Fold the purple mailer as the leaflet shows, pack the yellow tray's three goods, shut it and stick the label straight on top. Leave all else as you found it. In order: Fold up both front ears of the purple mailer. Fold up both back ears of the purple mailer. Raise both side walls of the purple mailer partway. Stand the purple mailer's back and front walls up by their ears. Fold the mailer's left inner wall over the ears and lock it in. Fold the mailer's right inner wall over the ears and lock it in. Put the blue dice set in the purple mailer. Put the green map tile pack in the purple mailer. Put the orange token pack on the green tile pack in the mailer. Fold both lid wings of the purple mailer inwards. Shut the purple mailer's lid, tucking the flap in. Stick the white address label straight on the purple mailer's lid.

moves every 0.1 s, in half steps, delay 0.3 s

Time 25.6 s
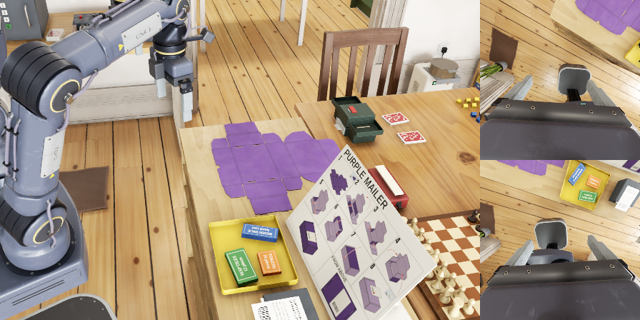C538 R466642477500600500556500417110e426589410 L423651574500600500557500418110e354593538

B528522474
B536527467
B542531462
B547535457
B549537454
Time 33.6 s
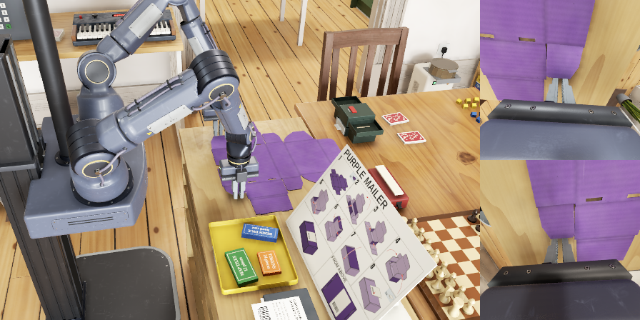C538 R506746519501600496598500522009e488623480 L487746601499600504403500477007e451619611

R487484551491498497500 L510484447509502503500
R486488556489500498500 L511488442511500502500
R486500556492500498500 L511498442507500500500
R486514556 L511512442503500501500
R487530551 L510530447
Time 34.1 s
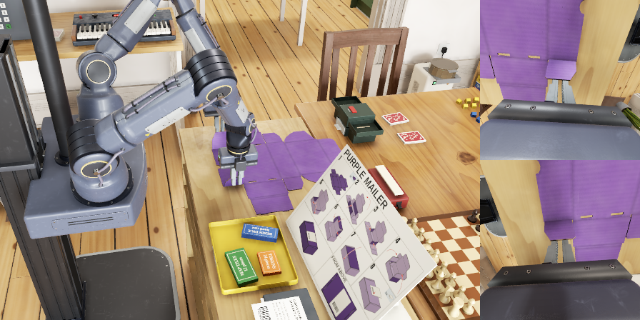C538 R504739528499600504597500522009e486621479 L489739592501600497402500478007e448616611

R490546538 L506548459
R498526511 L502526489
R512474472 L501474529
R530438448 L504440558502500499500
R545434439499500498500 L516434572503500501500
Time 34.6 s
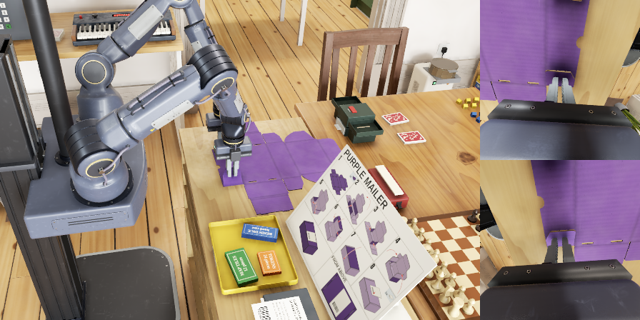C538 R500745542500600500597500522009e487627494 L492746577500600500402500478007e458619599

R565458450494500499500 L540456572504500502500
R588488466492500498500 L567488568507500503500
R598514480492500498500 L582514558508500502500
R600524486492500498500 L585524553510500500500
R599528488491500497500 L584526551510500500500
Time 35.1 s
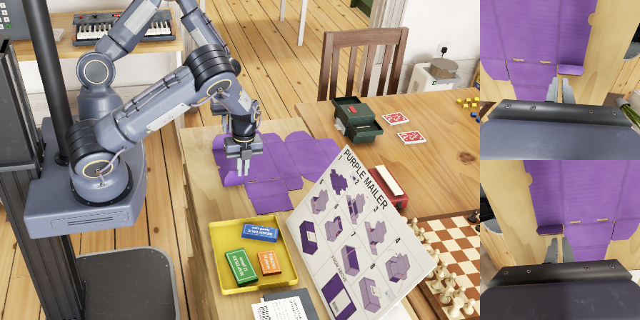C538 R511734531501600498597500522009e486621482 L497734592500600502403500478007e450616608

R597528489491500497500 L585526548510500500500
R591526491492500496500 L580526545510500500500
R573520493493500497500 L564520536508500502500
R549512493 L542512525
R519504496 L516504509
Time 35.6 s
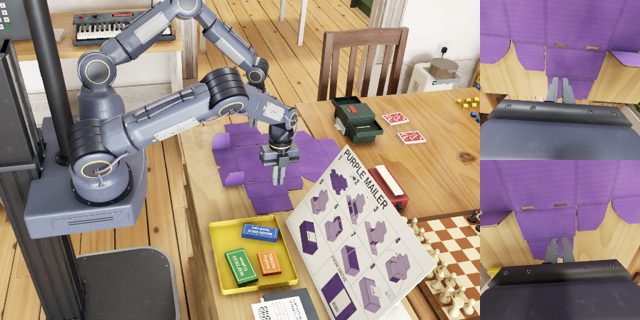C538 R539741527502599490597501522009e494637486 L520741608498599510402500478007e462632609

hold
hold
L499498498
R499510503499500498500 L501510497
R501532509 L503532493502498499500
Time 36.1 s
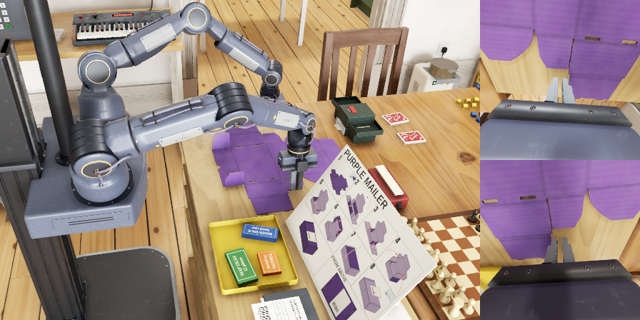C538 R550744526503599487597501522009e497647489 L530744613497599513402500478007e467641607

R502536513 L503536493
R499520513 L503518491
R496502508 L500502490
R495500506 L500498493
L500498493
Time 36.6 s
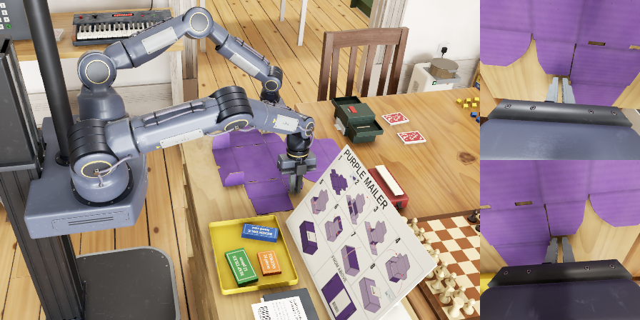C538 R551749528503599486597500523009e497651492 L531749612497599514403500477007e469645606

R496496505503498501500 L500494493
R495490506500498500500 L499488491501500502500
R496484508493500497500 L499482491506500501500
R496480508488500496500 L500480490511500502500
R496480508483500497500 L500480490517500503500
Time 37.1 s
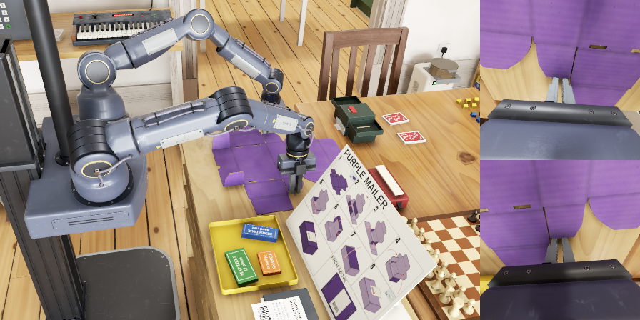C538 R551749529503599486597500523009e497652493 L531750612497599515403500477007e469645605

R494480509483500497500 L499480488518500505500
R494480509482500495500 L501480487518500505500
R496484505488500496500 L499484491511500502500
R498490497497498499500 L497490499
R499508488509498503500 L496508508492500498500
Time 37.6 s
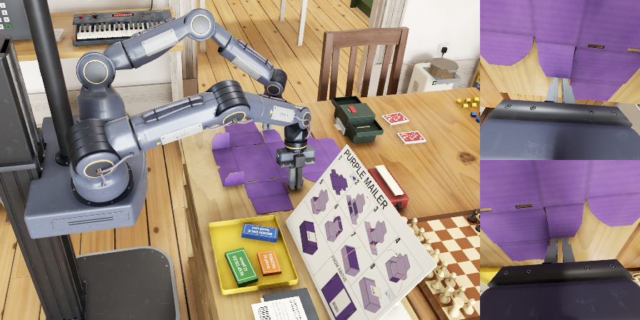C538 R550745530506596472597500523009e495651500 L531745611494596528403500477007e471642598

R501532484521500505500 L495532513481500496500
R500538493523502506500e519520453 L497538507477500494500
R498520504519500504500 L501522494482500495500
R496502508517500503500 L499502488485500496500
R496490508519500504500 L499488491481500494500
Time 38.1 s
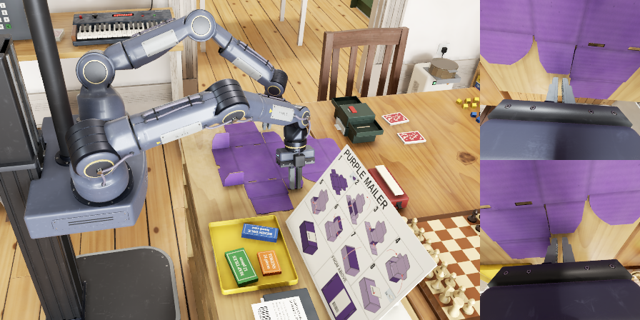C538 R550747528506596474597500523009e495651499 L531747612494596526403500477007e471643599

R494480512522500504500 L501480487477500494500
R493474515523500506500 L501474484477502494500
R492472520526500506500 L502472479477502494500
R491470526526498506500 L505470472474500494500
R490470534518498505500 L505470462481500496500
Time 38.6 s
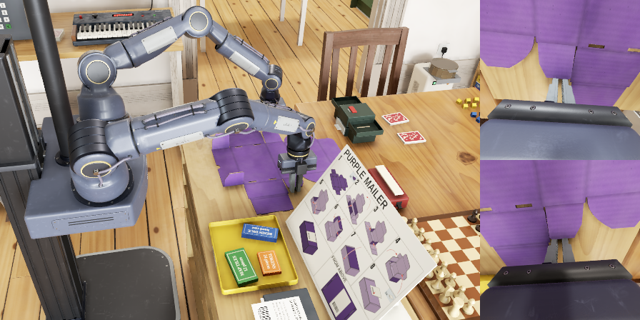C538 R551748529502600491597500523009e498650489 L531748612498600509403500476007e467644608

R486476544500500500500 L509476453497500499500
R485484552489500498500 L510484444511500502500
R484490557489500498500 L511490442512500504500
R484500557493500497500 L509498440507500503500
R483514556 L509512440503500501500
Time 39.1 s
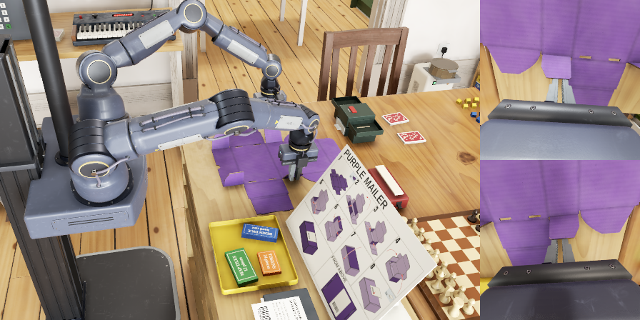C538 R549740536499600506597500523009e498647484 L533740605502600494403500477007e464641612

R485530549 L511530449e522530475
R489546540 L509546460
R494528512500500500500 L501526487
R501478473 L489478522
R505440441 L478440552502500499500
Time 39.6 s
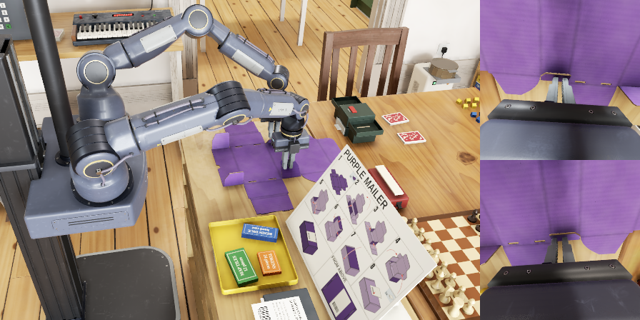C538 R545742551500600500597500523009e495652499 L536742590500600500403500477007e470642601

R501434424 L468436566
R493456417496500501500 L459458570503500501500
R486486410492500498500 L448486575507500503500
R478510406492500498500 L439510577509500503500
R473526405492500498500e498480445 L434524573509500503500
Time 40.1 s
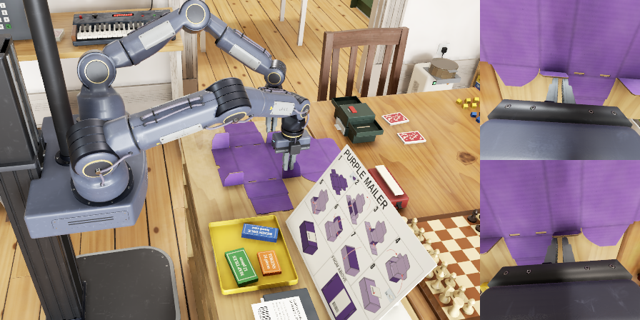C538 R545737543501600500597499523009e496644492 L533737597500600501403501477007e466637606

R471532406491500497500 L434532570509500503500
R471534408489500498500 L436534569509500503500
R474528421490500500500 L443528562508500502500
R479524432493500500500 L450524551508500502500
R486516451 L467516533
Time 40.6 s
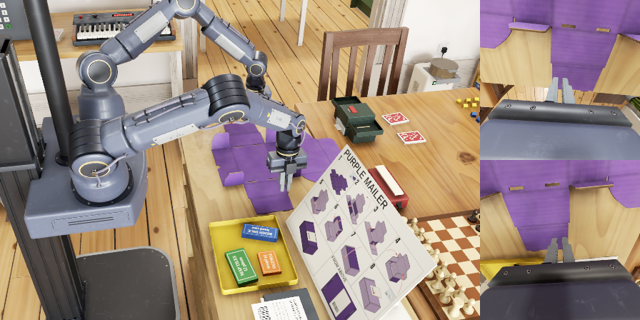C538 R540740517503600492597499523009e494635477 L516740617498600508403500477007e457631615

R492506481499500498500 L485506513
R497500495
hold
hold
R498514504 L497512495
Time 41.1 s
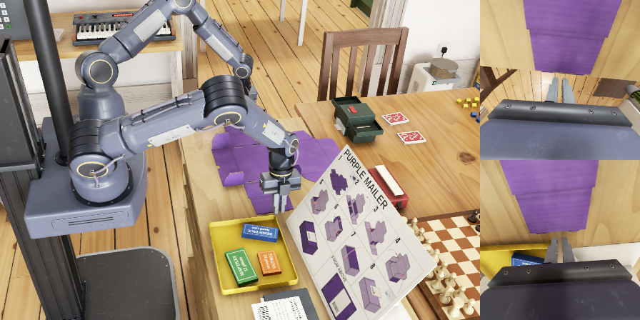C538 R536746502503599487597500523009e494632471 L506746629497599513403500477007e453630619

R497528507500498500500 L493526493
R496520508 L494520492
R496506508 L499506491
L500498493
R496500505 L498496494
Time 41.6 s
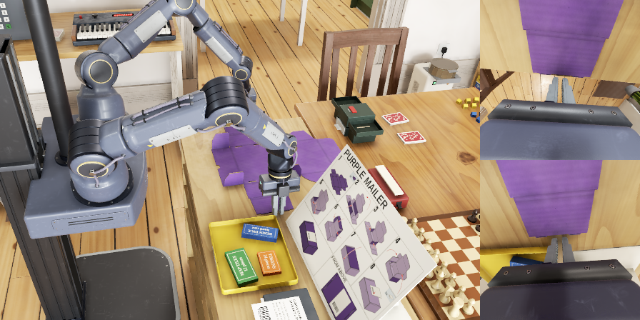C538 R535749503504599487597500523009e495635472 L505749628497599513403500477007e454632619

R497494507498500501500 L500492493503500501500
R496488508496500501500 L500486493506500501500
R497480509488500496500 L500480490513500501500
R497476509480500492500 L502476489521500505500
R496474512475500493500 L503476486526500506500
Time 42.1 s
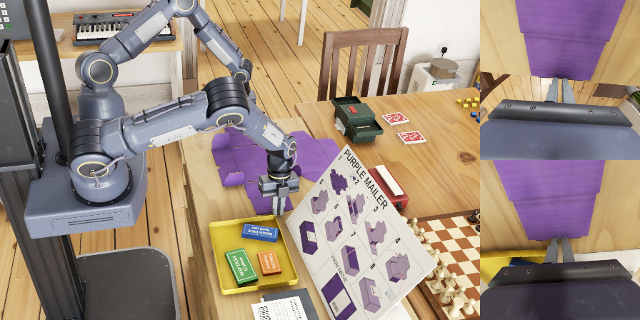C538 R535749504503599485597500524009e495635474 L505749627496599515403500477007e455632618

R495474513471500493500 L503476483529500507500
R494476516471498493500 L502478482529500507500
R495478518471498493500 L504478481529500507500
R494478519471500493500 L504478481529500507500
R494478519473500492500 L505478479529500507500
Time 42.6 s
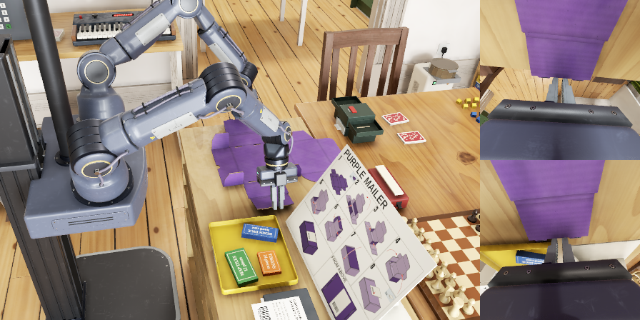C538 R535744505509593464597500523009e492632487 L505744626491593536403500476007e461628605

R496482508 L502482492
R500492493504498499500 L497492507496502498500
R504514481521500505500 L494514519478500493500
R503536476533500509500 L493536522468500493500
R504548481537500508500 L494548519463500492500
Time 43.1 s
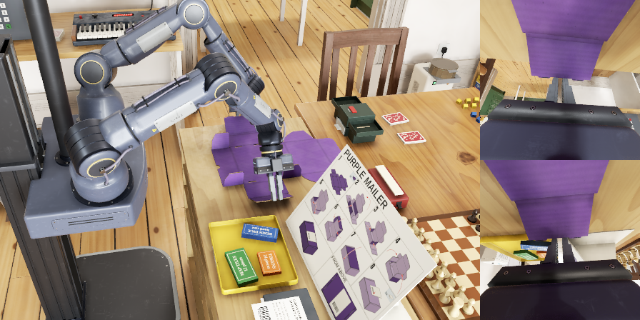C538 R534738507514580442597500523009e489635501 L506738624485580558403500476007e467628590

R500546490537500508500 L497548509463500492500
R499530498535500508500 L498530501464500491500
R497514502535500508500 L499512496464500491500
R496504508535500508500 L500502490467500491500
R496502508533500509500 L502500489470500492500
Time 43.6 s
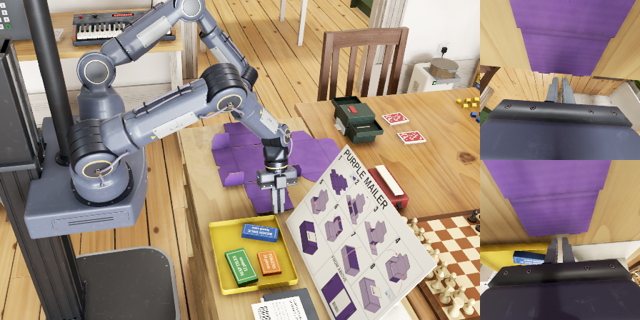C538 R535748503508594466597500524009e493634485 L505748629491594534403499476007e462630607

R497496509532500507500 L500496490468500493500
R495488511532500507500 L500488490468500493500
R495474513531500506500 L503476486470500492500
R494464516528500505500 L502466482473500492500
R492452523521500505500 L503452473478500496500
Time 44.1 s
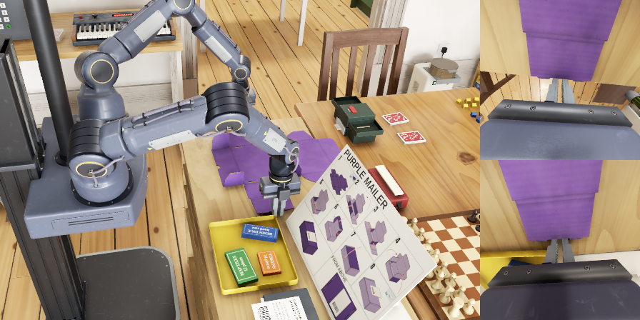C538 R535750504501600497597500523009e495636467 L505749627499600503403500476007e451633624

R490442531515500504500 L505442465483500497500
R488432542509498503500e487478492 L510432454
R484430555 L510430444
R482436566494500499500 L513436430504502502500
R479446575489500498500 L514448422512500504500
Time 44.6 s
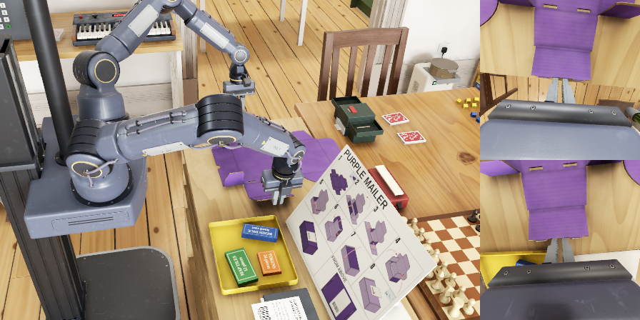C538 R534739508496598519597499523009e492633454 L506738623505598481403500476007e442632631

R477464582483500497500 L515464417518500505500
R476478585479500495500 L517476413521500505500e539478437
R480490580479500495500 L516490418521500505500
R481498574482500495500 L515498424517500503500
R484502555 L512500443509500503500
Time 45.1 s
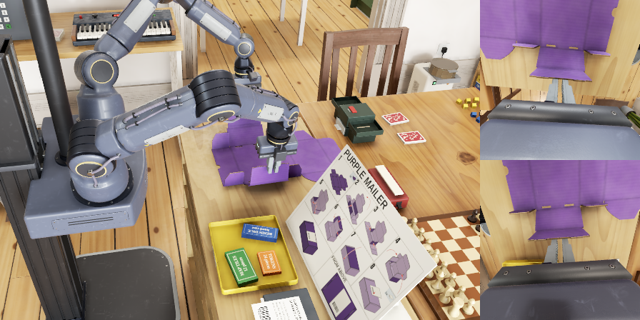C538 R530724526497599513597500524009e489625466 L511724605503599488403501476007e444620620

R491502528497500499500 L506502469
R495500511 L501502487
hold
hold
L499498498
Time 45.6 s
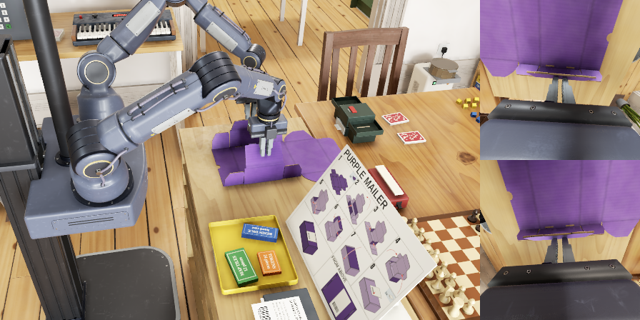C538 R526723543500600500597500524009e489626485 L515723589500600500403500476007e453619607

R499494498 L497494499
R499468491500504500500 L495472503502496499500
R496444481502512499506 L491450511500492500506
R493440469507528495500 L490440524500478500500
R491454462513544494509 L492446535499462503510
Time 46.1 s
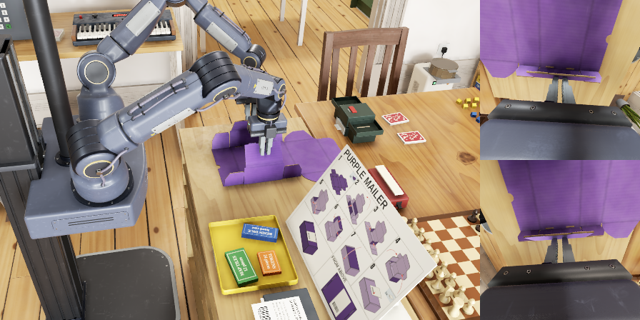C538 R526722543500600500597500523009e489626485 L514722588500600500403500476007e453619607

R485484474522552490500 L505474528499452506500
R476514490531554486512 L519508516498446508505
R473530497535554480500 L528528509500444510500
R473530499534550482503 L529530504498448508503
R475522503529540485500 L521524502497458507500
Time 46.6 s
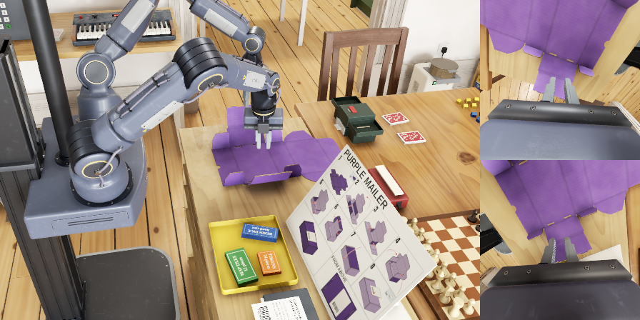C538 R523712536508599512599493488021e481614475 L514711595497600499415497447020e448613607

R480518502524534486500 L517520503499464506500
R483516500521530488500 L518518502499468506500
R480518499520528491503 L518518502499470506503
R483516500520530491500 L517520500499470506500
R484514499521532488500 L517520500499468506500
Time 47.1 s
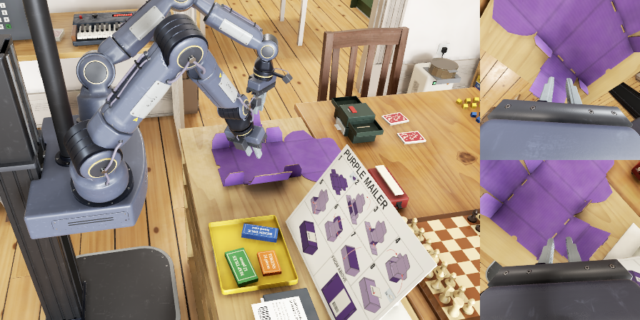C538 R517719536532590530584488447024e471604480 L521718596491599495446491417023e457622605

R485514496523532487503 L518518502499466506503
R479520495527540483500 L526524502500458507500
R477524494532548480503 L530530501498450508503
R475526493534552479500 L531534503497446509500
R476524490534550479500 L530530501498448508500
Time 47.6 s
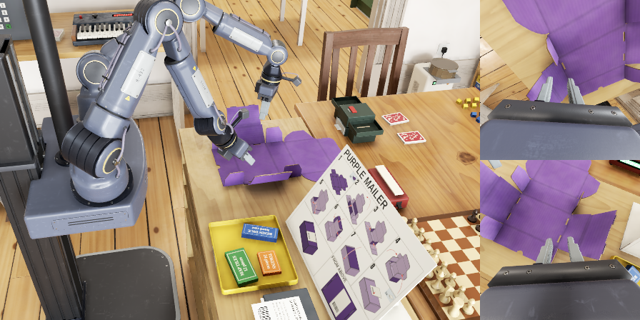C538 R512724536550579536563495423030e455604512 L527724597487599490475487404029e463630603

R480520489527540483500 L523524498500458507500
R487512492518526490500 L514514500501474504500
R492506496508512494500 L507506500498488501500
hold
L499498498500500500500
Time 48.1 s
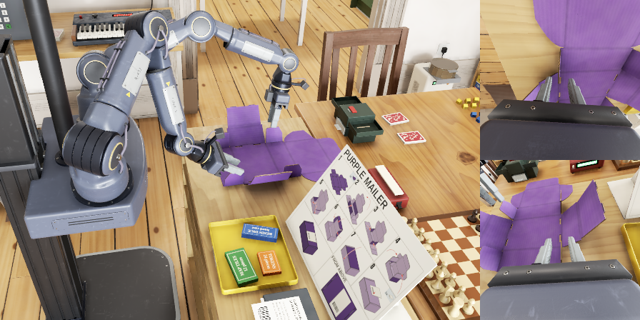C538 R506731534576559529527512404033e442623539 L535732598485597482520486403032e471644600

R499498498
hold
hold
hold
hold
L496498498
